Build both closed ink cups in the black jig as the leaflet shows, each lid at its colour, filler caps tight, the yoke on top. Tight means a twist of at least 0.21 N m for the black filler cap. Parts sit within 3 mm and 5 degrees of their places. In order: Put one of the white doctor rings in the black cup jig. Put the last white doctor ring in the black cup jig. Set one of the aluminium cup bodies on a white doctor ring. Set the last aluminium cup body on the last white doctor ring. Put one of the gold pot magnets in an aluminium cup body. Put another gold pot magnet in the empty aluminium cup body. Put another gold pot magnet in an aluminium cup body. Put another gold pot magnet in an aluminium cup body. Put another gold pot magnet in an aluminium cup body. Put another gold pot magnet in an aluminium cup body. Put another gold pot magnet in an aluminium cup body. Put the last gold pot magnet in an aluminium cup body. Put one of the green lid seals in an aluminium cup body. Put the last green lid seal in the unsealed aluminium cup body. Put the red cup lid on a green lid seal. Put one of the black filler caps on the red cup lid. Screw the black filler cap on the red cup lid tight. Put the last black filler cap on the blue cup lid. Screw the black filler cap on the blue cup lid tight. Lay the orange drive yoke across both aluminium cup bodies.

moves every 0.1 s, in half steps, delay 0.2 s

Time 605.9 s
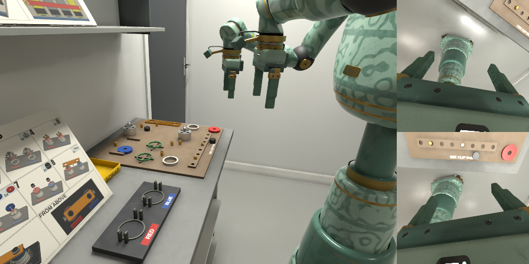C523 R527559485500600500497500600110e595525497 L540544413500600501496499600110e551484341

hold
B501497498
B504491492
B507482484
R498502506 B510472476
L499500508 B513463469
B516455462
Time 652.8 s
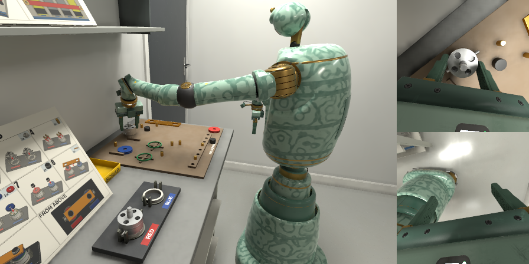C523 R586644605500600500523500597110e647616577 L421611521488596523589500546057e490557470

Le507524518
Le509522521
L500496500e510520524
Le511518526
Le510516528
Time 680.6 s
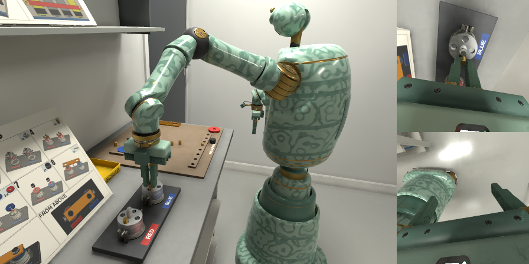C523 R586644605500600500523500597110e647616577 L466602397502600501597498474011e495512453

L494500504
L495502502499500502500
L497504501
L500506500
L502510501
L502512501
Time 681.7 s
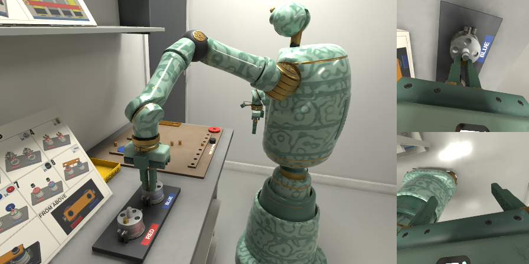C523 R586644605500600500523500597110e647616577 L465605398501600500597499474011e494514453

hold
hold
hold
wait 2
L502482501
L501466503
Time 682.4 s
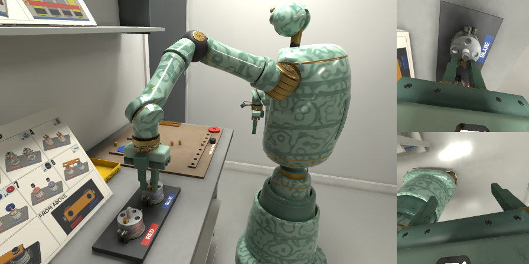C523 R586644605500600500523500597110e647616577 L465605398501600500597500474023e494514453

L503450519500496500500
L503446538500492500505
L504458567500488500500e515460558
L507476592502486501500e517464574
L508490605502486501500e518472586
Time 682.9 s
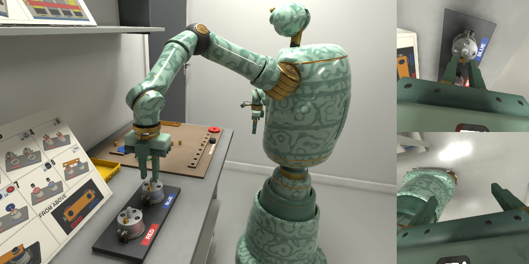C523 R586644605500600500523500597110e647616577 L465597401500600500597500477023e496508458

L509496608500484500500e521480589
L509500608501484498500e524486586
L509500608501484498500e528490583
L508500610501486498500e533490581
L509498608502486501500
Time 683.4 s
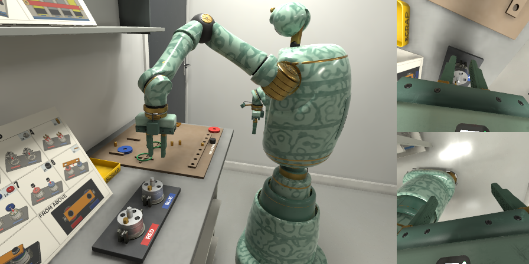C523 R586644605500600500523500597110e647616577 L467593427500600500600500490028e501501479

L507498607502484501500
L507498607503484499500
L509500608501484498500
L506502609500484500500
L509504608502484501500
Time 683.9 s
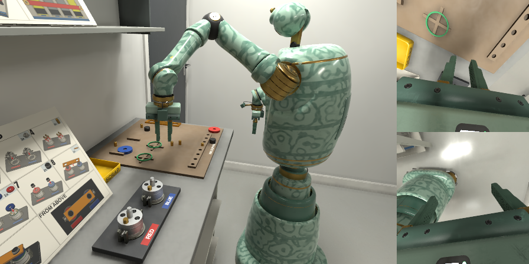C523 R586644605500600500523500597110e647616577 L470593455500600500600500504028e511500500

L508510605503486499500e544508551
L508522601503486499500e537510542
L504536593502486501500e524506525
L504548567502486501500e505512513
L503552540500490500500e492520508
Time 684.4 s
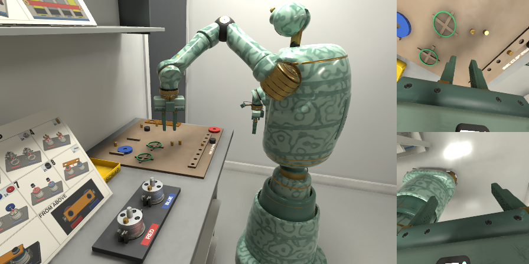C523 R586644605500600500523500597110e647616577 L472596482500600500598500518028e523502516

L501548518501494498500
L500534506
L500516500502498501500
hold
hold
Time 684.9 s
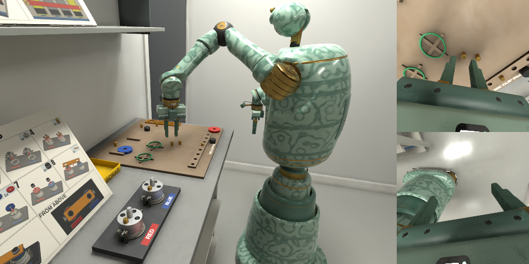C523 R586644605500600500523500597110e647616577 L472608493501600500597500526028e522507518

hold
L501514503
L502528505
L501532503
L500524500
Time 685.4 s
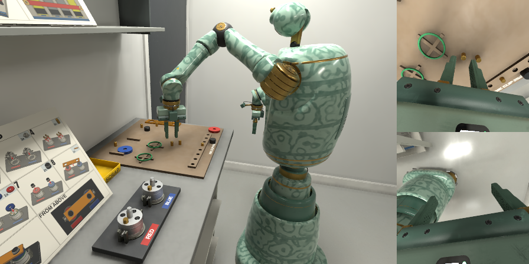C523 R586644605500600500523500597110e647616577 L473609493500600500596500526028e521508518

L501514498499500502500
hold
hold
L500500500
L500500500500500500472
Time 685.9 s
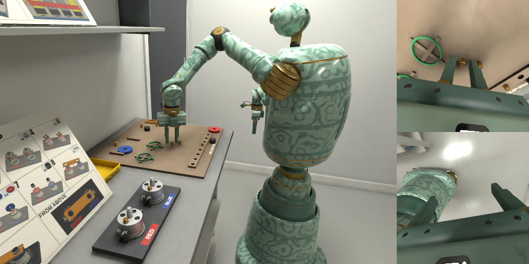C523 R586644605500600500523500597110e647616577 L473615493500600500596500526028e520511519

hold
hold
hold
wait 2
L502482501
L501462498
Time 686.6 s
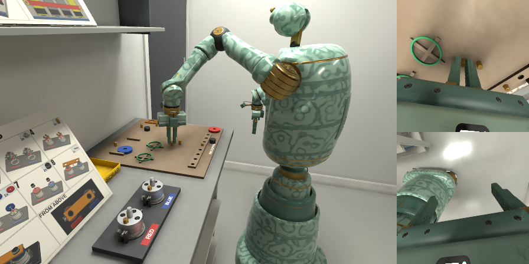C523 R586644605500600500523500597110e647616577 L473615493500600500596500526011e520511519

L500440489500494500500
L499426478501488498500
L493428449501482498500e500456470
L489438422501478498500
L486456403500474500500
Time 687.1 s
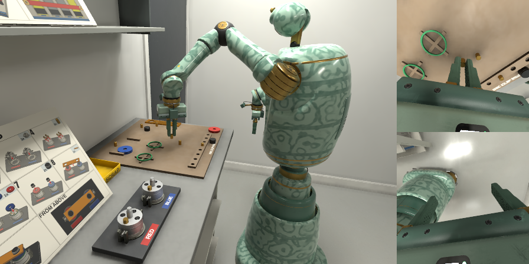C523 R586644605500600500523500597110e647616577 L472604491500600500595500530011e523505518

L486472394500474500500
L485484392500474500500
L484492389498476499500e450498433
L484496389498474499500
L484498389500474500500
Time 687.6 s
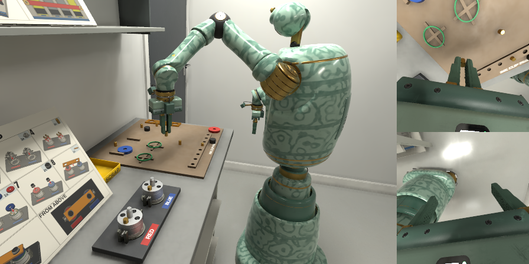C523 R586644605500600500523500597110e647616577 L469593467500600501586499550011e515499505

L484498389499474502500
L484498389497476501500
L483496391498476499500e463516422
L484496389498474499500e467516413
L484496389499474502500
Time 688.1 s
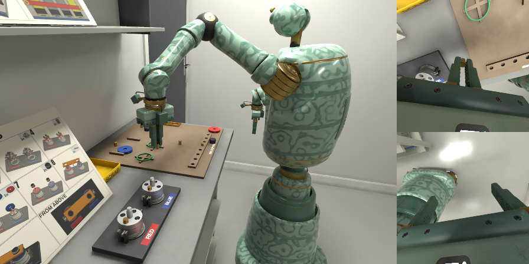C523 R586644605500600500523500597110e647616577 L464593439500600501573499568011e503501486

L484498389499474502500
L483498391499474502500
L483498391500476500500
L483498391498476499500
L481498390497474501500
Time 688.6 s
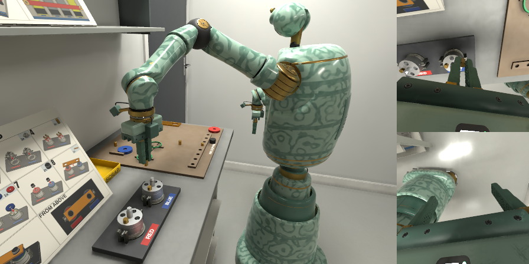C523 R586644605500600500523500597110e647616577 L460592410501600501555499583011e496507463

L481500390499474502500e508544393
L481506395499476502500e516552390
L484522409499478502500
L487538432499480502500
L491540464499488502500
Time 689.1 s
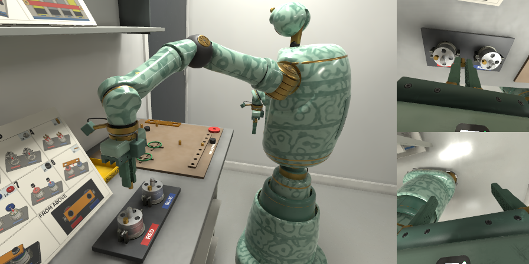C523 R586643605500600500523500597110e647616577 L455592382502600501535498594011e497518437

L494534489
L496524500
L499514502499498502500
hold
L499500502
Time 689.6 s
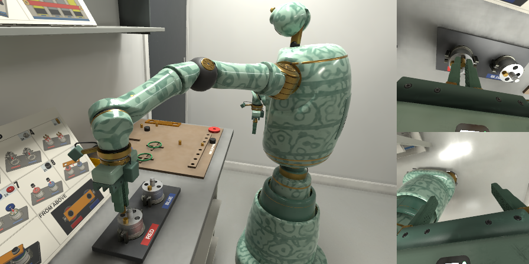C523 R586644605500600500523500597110e647616577 L454601372501600501526499596011e499531425

hold
hold
L497500501
L496500500
L497502501
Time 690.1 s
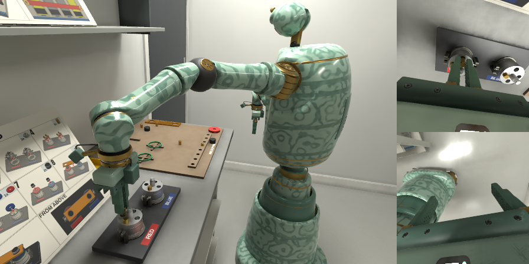C523 R586644605500600500523500597110e647616577 L453602372501600500525499597011e499531426

L500504500
L500506500
L500510500
L500512500
L500510500
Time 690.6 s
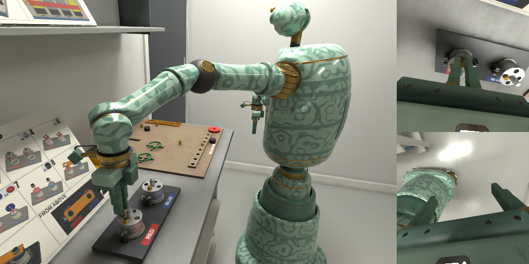C523 R586644605500600500523500597110e647616577 L453603372501600501525499597011e499532425

L500506500
L502504501
hold
hold
L500502500
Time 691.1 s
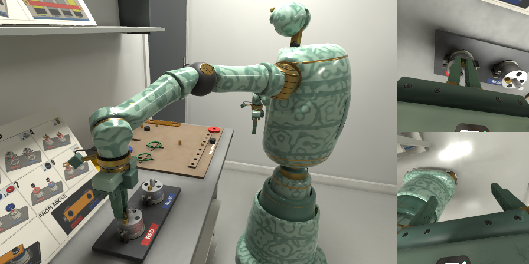C523 R586644605500600500523500597110e647616577 L453605372501600500525500597011e499534425

hold
hold
L500502500500500500512
hold
hold
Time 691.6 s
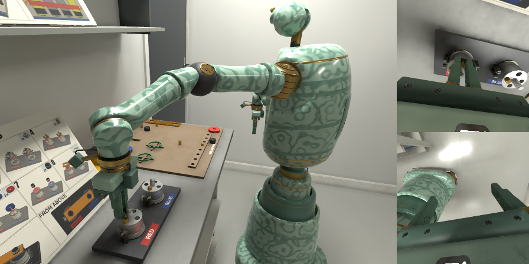C523 R586644605500600500523500597110e647616577 L453605372501600500525499597013e499534425

hold
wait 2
L501480498
L500462504
L497452529
L493454558501500503505e484436558
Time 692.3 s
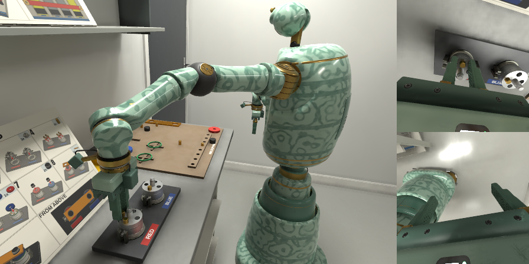C523 R586644605500600500523500597110e647616577 L453604372501600500525499597023e499533425

L490468587e480434585
L488484606501500503500e479446597
L484496615501500503500e483458601
L483498617501500503500e491464598
L485500617501500503500
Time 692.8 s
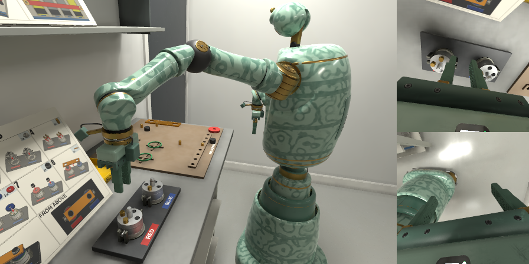C523 R586644605500600500523500597110e647616577 L451595389499600501525500597028e495519442

L486500616501500503500
L486500616501502503500
L485498617503502503500
L486498616e516484576
L484498615501500503500e520484571
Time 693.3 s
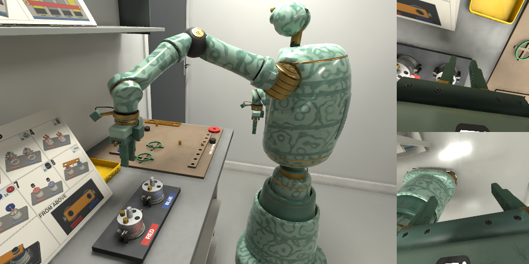C523 R586644605500600500523500597110e647616576 L447595419495600501526500597028e494512467

L484498615501500503500e519492569
L484498615503500503500
L484498615503500503500
L486500616501500503500
L483500617501500503500
